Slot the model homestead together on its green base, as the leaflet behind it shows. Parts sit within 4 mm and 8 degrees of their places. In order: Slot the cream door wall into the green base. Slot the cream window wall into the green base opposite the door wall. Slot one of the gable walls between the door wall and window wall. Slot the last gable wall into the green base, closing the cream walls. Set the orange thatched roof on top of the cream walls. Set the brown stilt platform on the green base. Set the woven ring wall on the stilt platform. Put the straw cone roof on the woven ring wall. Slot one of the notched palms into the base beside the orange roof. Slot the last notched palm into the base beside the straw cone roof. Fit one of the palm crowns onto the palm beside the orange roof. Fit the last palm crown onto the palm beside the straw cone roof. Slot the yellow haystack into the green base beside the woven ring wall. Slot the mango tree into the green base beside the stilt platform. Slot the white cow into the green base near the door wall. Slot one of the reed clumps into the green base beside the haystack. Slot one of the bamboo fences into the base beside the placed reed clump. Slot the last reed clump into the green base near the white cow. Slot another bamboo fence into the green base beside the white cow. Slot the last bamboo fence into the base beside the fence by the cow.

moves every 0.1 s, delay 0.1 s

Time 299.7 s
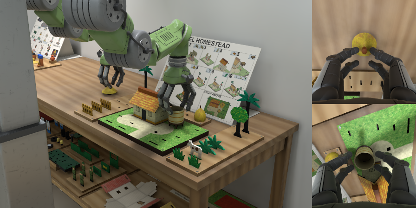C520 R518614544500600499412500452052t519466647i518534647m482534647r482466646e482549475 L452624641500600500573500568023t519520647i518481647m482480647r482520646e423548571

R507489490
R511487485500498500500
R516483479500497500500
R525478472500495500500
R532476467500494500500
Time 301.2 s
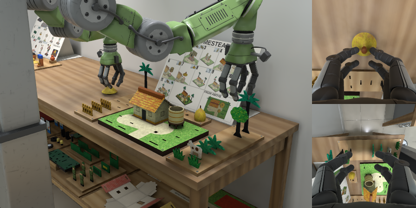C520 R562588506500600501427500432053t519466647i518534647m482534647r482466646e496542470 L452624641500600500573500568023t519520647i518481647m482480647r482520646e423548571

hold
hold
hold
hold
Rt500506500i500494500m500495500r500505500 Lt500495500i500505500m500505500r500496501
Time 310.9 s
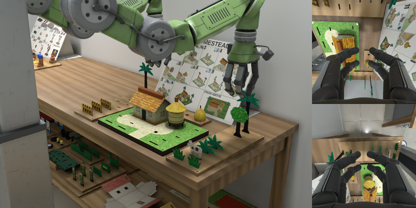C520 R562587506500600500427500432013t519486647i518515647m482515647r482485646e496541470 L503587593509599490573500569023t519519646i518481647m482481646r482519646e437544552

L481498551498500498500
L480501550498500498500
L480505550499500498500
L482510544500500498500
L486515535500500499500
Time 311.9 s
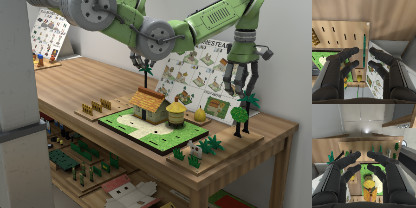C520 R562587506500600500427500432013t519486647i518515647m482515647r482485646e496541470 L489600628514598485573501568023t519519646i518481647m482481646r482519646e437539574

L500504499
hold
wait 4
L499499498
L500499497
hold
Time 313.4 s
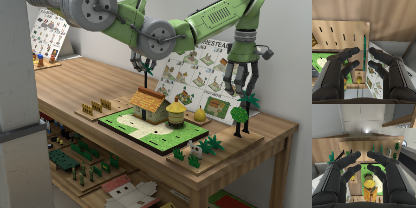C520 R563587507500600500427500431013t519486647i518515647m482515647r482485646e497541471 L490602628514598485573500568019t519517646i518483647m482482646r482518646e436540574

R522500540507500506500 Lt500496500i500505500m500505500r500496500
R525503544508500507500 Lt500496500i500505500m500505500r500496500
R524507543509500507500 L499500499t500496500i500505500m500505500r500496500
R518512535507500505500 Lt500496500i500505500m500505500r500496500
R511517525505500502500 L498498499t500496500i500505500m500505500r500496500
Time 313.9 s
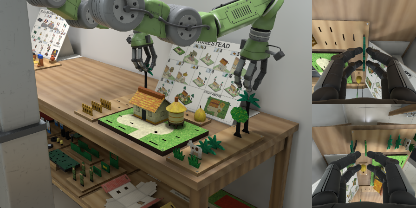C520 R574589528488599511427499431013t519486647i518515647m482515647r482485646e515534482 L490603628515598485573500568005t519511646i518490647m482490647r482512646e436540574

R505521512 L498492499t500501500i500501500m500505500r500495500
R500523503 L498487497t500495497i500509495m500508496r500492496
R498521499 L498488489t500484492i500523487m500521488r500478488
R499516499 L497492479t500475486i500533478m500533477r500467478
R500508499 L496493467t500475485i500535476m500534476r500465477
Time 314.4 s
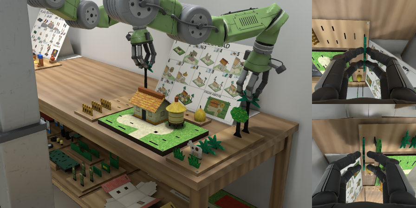C520 R577600535486598515427500431013t519486647i518515647m482515647r482485646e520535485 L490599627515598485573499568000t519509646i518493646m482493646r482509646e436541572

L495492457
R499499498 L494493451r500466478
L494495450499500500500
L494497451t499477486
L494498455
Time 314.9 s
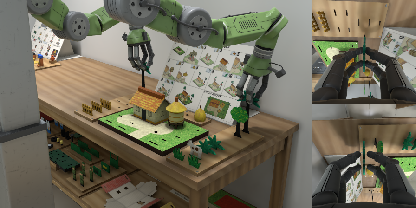C520 R577602535486598515427501431013t519486647i518515647m482515647r482485646e519536485 L487596605515598486573499569000t519508645i518493646m482494646r482508645e428548556

L495500465
L496502477
L498503489
L499504496
hold
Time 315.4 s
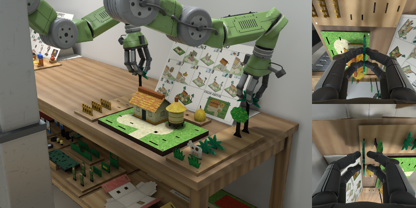C520 R577602535486598515427501431013t519486647i518515647m482515647r482485646e520536485 L485596589515598485573499569000t518508645i518493646m482494646r482508645e422551545

hold
hold
hold
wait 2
R499499499 L499500501
hold
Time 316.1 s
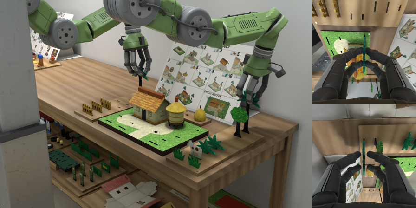C520 R577602535486598515427501431013t519486647i518515647m482515647r482485646e519536485 L485597589515598485573500569000t518508645i518493646m482494646r482508645e422552545

hold
hold
L500500497500501501500
L501501495499502501500
L501502496
L500504498
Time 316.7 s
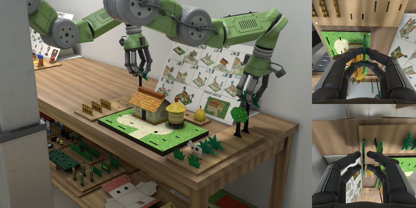C520 R577602535486598515427501431013t519486647i518515647m482515647r482485646e519536485 L486597588514598484574501568000t518508645i518493646m482494646r482508645e422551546

L499504500
L499503500
L499503500
L499503499
L499503499
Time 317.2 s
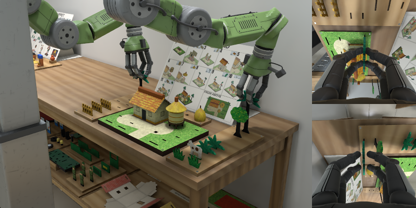C520 R577602535486598515427501431013t519486647i518515647m482515647r482485646e519536485 L486599588513598484574501567000t518508645i518493646m482494646r482508645e422552545

L499503499
L499504500
L499504500
L499503499
hold
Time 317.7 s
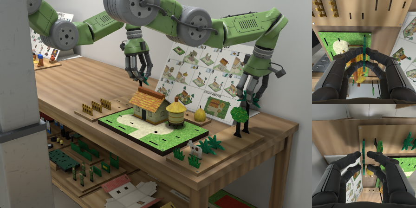C520 R577602535486598515427501431013t519486647i518515647m482515647r482485646e519536485 L486601588514598484574501567000t518508645i518493646m482494646r482508645e422553545

hold
hold
Rt500504500i500497500m500497500r500502500 L499501500t500482491i500527484m500527484r500474485
R499499500500501501500t500506500i500495500m500495500r500505500 Lt500494497i500510496m500510496r500490496
Rt500506500i500494500m500495500 Lt500501500i500499500m500499500r500501500
Rt500506500i500494500m500495500r500505500 Lt500501500m500499500
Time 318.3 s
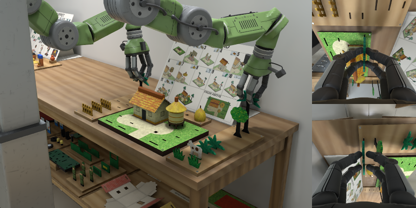C520 R577602535486598516427500432005t519490647i518511647m482512647r482488647e520536485 L486601588514598484574501567000t518509646i518493646m482493646r482509646e422553545

Rt500503500i500494500m500495500r500505500 Lt500501500i500498500m500499500r500501500
Rt500500499i500499499m500495500r500505500 Lt500502500m500499500r500502500
R499494499t500507497i500491496m500493497r500507497 Lt500503499i500498499m500498499
R497488500t500518492i500477488m500479489r500520489 L499498500m500498499r500502499
R489487502t500526485i500466478m500467478r500532478 L499490500t500501500i500497500m500496500r500501500
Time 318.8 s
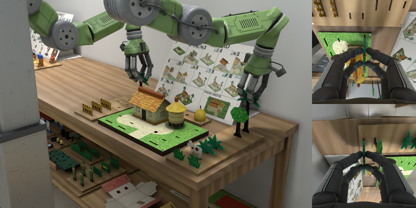C520 R577601535486598516427500432001t519492647i518509647m482508647r482492647e520535485 L486602588513598484574501567006t518512645i518490646m482490646r482512646e422553545

R478491505t500527483i500462474m500464475r500535476 L498481500t500501501i500497501r500502501
R465492506 L496478502i500497501m500497501
R454491506 L493480506501500501500t500501501
R450492501 L484485515502500502500
R449495497 L475490525503500503500m500499500
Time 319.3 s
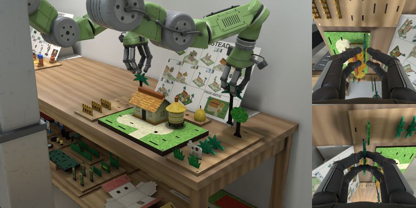C520 R561596537486598516427501432000t519495646i518509647m482507646r482493646e509539483 L484593590513598485574501567011t518514646i518486646m482487647r482514647e423550546

R450497494e466511484 L468492533506499505500
R453499493e469512483 L465493536508499507500
R463501494e477507487 L464492536508500507500
R475503495 L466492535508500506500
R488504498 L473494528506499505500
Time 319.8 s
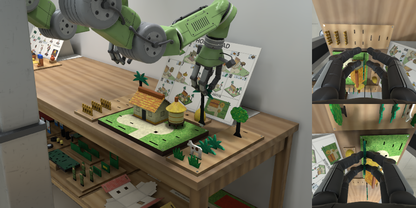C520 R538595535486598516427501432000t519495646i518509647m482507646r482493646e491544474 L466588608504600496573500568012t518514647i518486647m482486647r482514647e421545550

R496504499 L482496518
L490498509
R500501499
hold
hold
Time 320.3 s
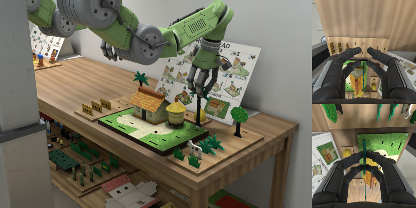C520 R536597534486598515427500432000t519495646i518509647m482507646r482493646e489545472 L459587616500600499573500569012t518514647i518486647m482486647r482514647e420544552

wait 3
L500499499
hold
hold
R498500501499497500500
R498500503497495501500
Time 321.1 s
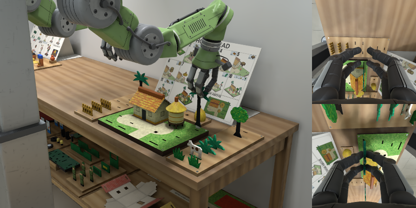C520 R536597534486598515427500432000t519495646i518509647m482507646r482493646e489545472 L460587616500600500573500569012t518514647i518486647m482486647r482514647e420544552

R499501502498496501500
R499502500t499525485i500462474r500533478
R499503499
R499503499
R500502499
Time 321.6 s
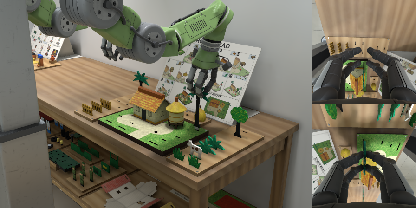C520 R536598535484598512430497428000t518494646i518509647m482507646r482493646e490544474 L460587616500600500573500569012t518514647i518486647m482486647r482514647e420544552

R500503499
R499504499
R499504499
R499504499 L500500499
R500504499
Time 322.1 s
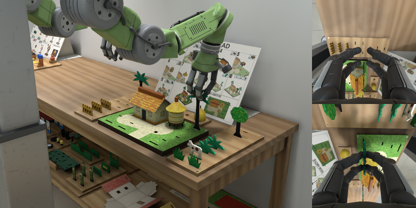C520 R536600535484598512430498428000t518494646i518509647m482507646r482493646e490545474 L460587616500600500573500569012t518514647i518486647m482486647r482514647e420544552

R500502499
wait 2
Rt500513493i500479489m500480489r500518490
Rt500501500i500499500m500499500r500501500
Rt500499500i500501500m500501500r500499500
R499501499t500499500i500501500m500501500r500499500
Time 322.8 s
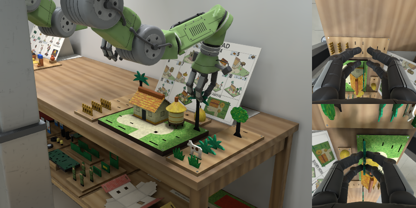C520 R536601535484598512430498428001t518493647i518510647m482509647r482491646e490546474 L460587616500600500573500569012t518514647i518486647m482486647r482514647e420544552

Rt500498499i500501499m500501499r500499499
Rt500498499i500502499m500502499r500498499
Rt500493500i500505500m500506500r500494500
Rt500494500i500504500m500505500
Rt500496500i500502500m500503500r500497501
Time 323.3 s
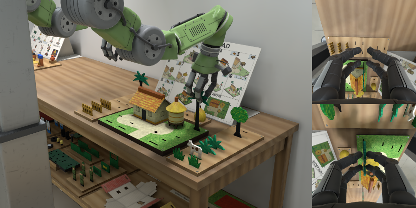C520 R536601535484598512430498428011t518488646i518514647m482513646r482487646e490546474 L460587616500600500573500569012t518514647i518486647m482486647r482514647e420544552

hold
R500494499
R500485499
R502479497
R503479495
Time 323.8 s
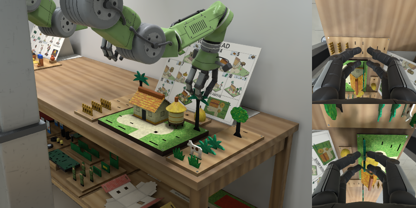C520 R536597535484598512430498428014t518485646i518515647m482515646r482485646e490545474 L460587616500600500573500569012t518514647i518486647m482486647r482514647e420544552

R510484489499500500500
R519493478497500499500
R523504470495501499500
R521517466494501498500
R514527465492501498500
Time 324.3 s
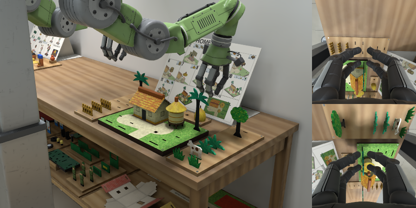C520 R544594525485599508430495429014t518485646i518515647m482515646r482485646e493542473 L460587616500600500573500569012t518514647i518486647m482486647r482514647e420544552

R505534463491501497500
R498540466491501497500
R495545471492501497500
R496545479494501497500
R497543489496500498500
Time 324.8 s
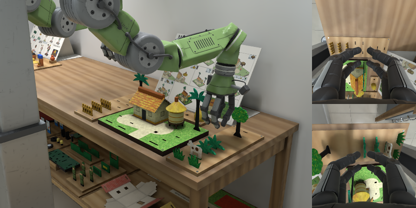C520 R546615507489599493428487432014t518485646i518515647m482515646r482485646e490549469 L460587615500600500573500569012t518514647i518486647m482486647r482514647e420544552

R499535496
R500523499
R499512500
R498505499
hold
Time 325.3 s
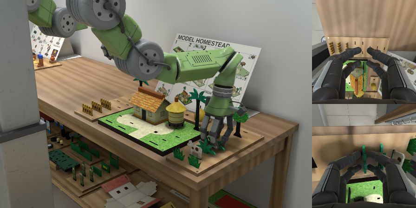C520 R546629506490599491428486432014t518485646i518515647m482515646r482485646e489553468 L460587616500600500573500569012t518514647i518486647m482486647r482514647e420544552

hold
hold
R500499500501500499500t500504500i500495500m500496500r500505500
hold
Rt500504500i500495500r500505500
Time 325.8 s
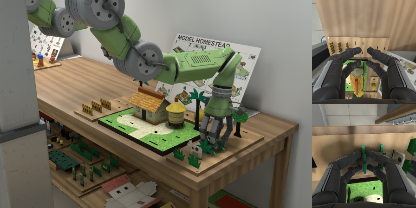C520 R546629506491599492428488432010t518487646i518513647m482513646r482487647e489553468 L460587616500600500573500569012t518514647i518486647m482486647r482514647e420544552

Rt500504500i500494500m500496500r500505500
Rt500504500i500495500m500496500r500505500
R499498499t500499500i500499500m500496500r500502500
R499491499t500505498i500491496m500493497r500508496
R497483500500501499500t500515492i500477487m500479488r500523487
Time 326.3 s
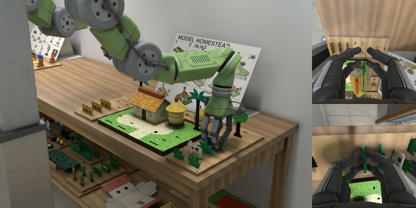C520 R546628506491599492428488432003t518490647i518509647m482510647r482491648e488553468 L460587616500600500573500569012t518514647i518486647m482486647r482514647e420544552

R489473504500504499500t500524486i500466477m500468479r500534477
R477467507500508499500t500525485i500465476m500467478r500536476
R467465514500512499500r500535476
R461469520500515499500
R462473524500518499500
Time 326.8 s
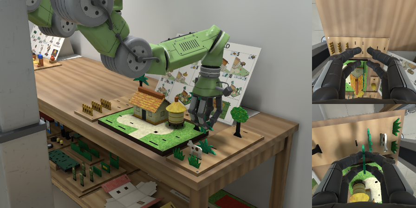C520 R535613510493600493419490442000t518492645i518507646m482508645r482493646e482551465 L460587615500600500573500569012t518514647i518486647m482486647r482514647e420544552

R465476527500519499500
R470479528500519500500
R475482528500519500500
R478483527500520499500
R480484526500520499500
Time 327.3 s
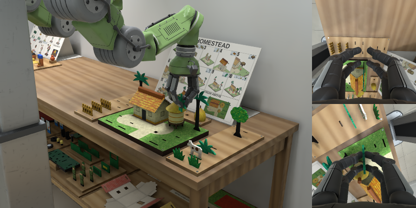C520 R519601525494600495404493474000t518492645i518507646m482508645r482493646e479545465 L460587616500600500573500569012t518514647i518486647m482486647r482514647e420544552

R482485526501519500500
R484485527501519500500
R485486527501519499500
R485486527501519499500
R485486527501519499500
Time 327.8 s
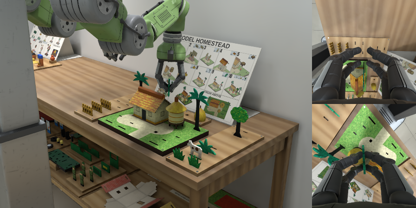C520 R510594540495600497401495509000t518492645i518507646m482508645r482493646e480539471 L460587616500600500573500569012t518514647i518486647m482486647r482514647e420544552

R485486528501519499500
R485487530501519500500
R484487532501519500500
R483487535501519500500
R482488538501519500500
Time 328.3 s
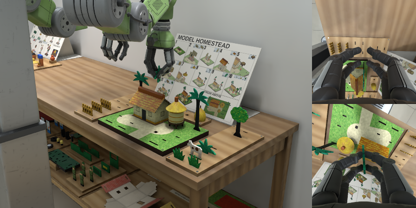C520 R502587557496600500410496543000t518492645i518507646m482508645r482493646e481533482 L460587616500600500573500569012t518514647i518486647m482486647r482514647e420544552

R480490542501519500500e500490536
R477493546501518499500
R475499547501516500500
R476504543502513500500
R482511530502508500500
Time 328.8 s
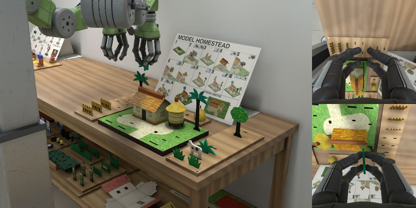C520 R490584581497600501428497570000t518492645i518507646m482508645r482493646e481527502 L460587616500600500573500569012t518514647i518486647m482486647r482514647e420544552

R489515517
R495513506
R499507500
hold
R501501498
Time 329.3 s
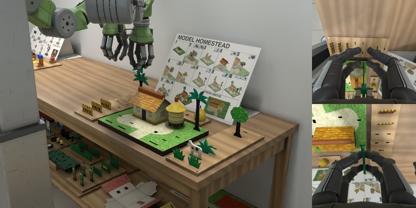C520 R486590588497600502432496573000t518492645i518507646m482508645r482493646e479526510 L460587616500600500573500569012t518514647i518486647m482486647r482514647e420544552

R501500498
hold
hold
R500502498500501500500
R500504497499502499500
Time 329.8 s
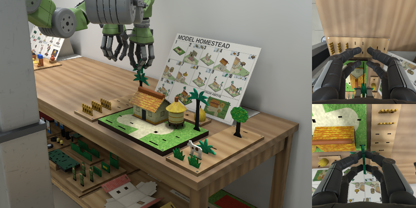C520 R486590588497600503432496573000t518492645i518507646m482508645r482493646e479526509 L459587616500600500573500569012t518514647i518486647m482486647r482514647e420544552

R500506497
R500507498
R499508498
R500507499
R500507499
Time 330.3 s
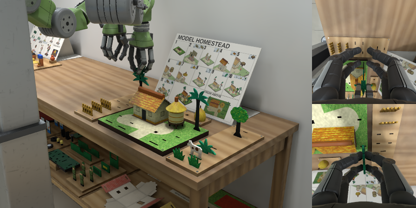C520 R486594588498600501433497574000t518492645i518507646m482508645r482493646e479527510 L460587616500600500573500569012t518514647i518486647m482486647r482514647e420544552

R500506498
R500506498
R500505498
R499503498
R499502498
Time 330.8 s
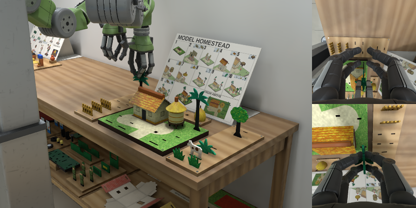C520 R486598588498600502433497574000t518492645i518507646m482508645r482493646e479528510 L460587616500600500573500569012t518514647i518486647m482486647r482514647e420544552

hold
Ri500466478
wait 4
R501500498
hold
R501500498
hold
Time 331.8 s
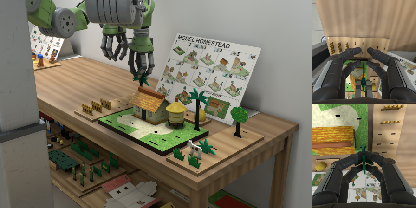C520 R486598588498600502433497574000t518492645i518507646m482508645r482493646e479529510 L459587616500600500573500569012t518514647i518486647m482486647r482514647e420544552

hold
Rt500519490i500473485m500474486r500527484
Rt500507497i500490496m500491496r500510496
Rt500499500i500501500m500501500r500499500
Rt500499500m500501500r500499500
Rt500498500i500501500m500501500r500499500
Rt500498500i500501500m500501500r500498500
Rt500497499i500502499m500502499r500498499
Rm500502499r500498499
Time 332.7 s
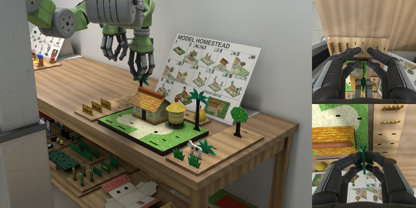C520 R487598587498600502433497574004t518489646i518509647m482510646r482490646e479529510 L460587616500600500573500569012t518514647i518486647m482486647r482514647e420544552

Rt500499500i500504500m500502500r500497500
Rt500499501m500502501r500497501
Ri500503501m500502501
R500494498t500499501
R500487498r500499500
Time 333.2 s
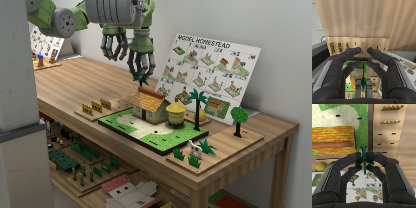C520 R487598587498600502433497574011t518487646i518513646m482513646r482487646e479529510 L460587616500600500573500569012t518514647i518486647m482486647r482514647e420544552

R500482498r500499500
R501480497
R504481492500499500500
R508484486500497500500
R514489476500493501500
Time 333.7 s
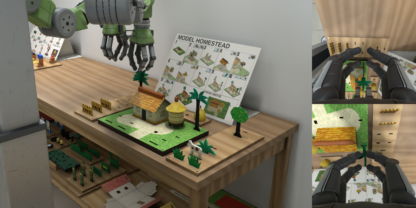C520 R487590586498600502432497574012t518486647i518514647m482514646r482486646e479526508 L459587616500600500573500569012t518514647i518486647m482486647r482514647e420544552

R518492467499489501500
R522497459498486501500
R523500455498483502500
R521504456498482502500
R518506459498481502500
